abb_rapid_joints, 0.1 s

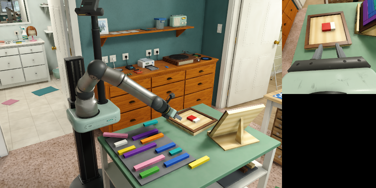R joints 8 51 54 107 22 16 90, 451 431 99, -6 76 -65, 100 8 0, 43. Torso joints 537. Base. Camera 1395 -387 783, -79 47 -40, 52 86 -2
MoveAbsJ [7.9,50.8,54.3,107.5,22.4,16.5,90.3], vmax, fine, tool0;
g_MoveTo 43.0;
Set_torso [536.8];
Set_base [0.0,0.0,0.0];

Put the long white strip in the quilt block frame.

MoveAbsJ [17.0,49.3,57.4,113.8,22.9,17.3,86.9], vmax, fine, tool0;
